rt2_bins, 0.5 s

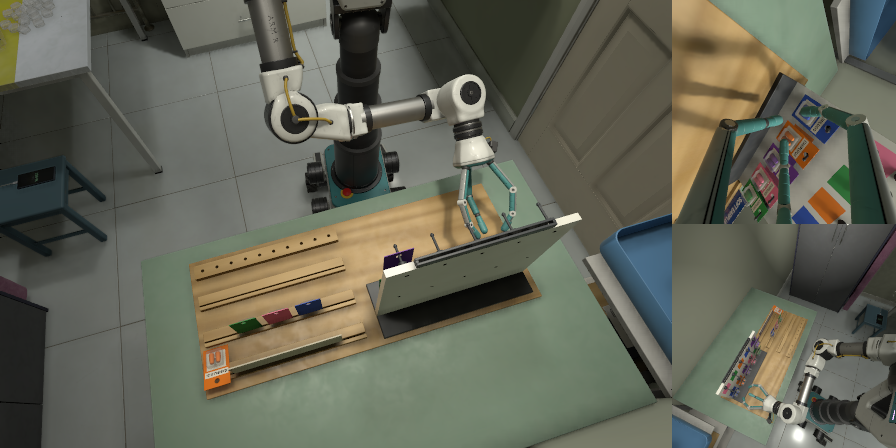R 513 204 81, 82 10 -56, 55 9 83, 40, tips 0 -9 200, 31 18 200, -31 18 200. Base. Camera 851 -149 889, -44 3 -90, 13 99 -4

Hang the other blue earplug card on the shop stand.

0 135 33 124 128 136 130 196 128 128 128 128 128 128 128 128 128 128 128 128
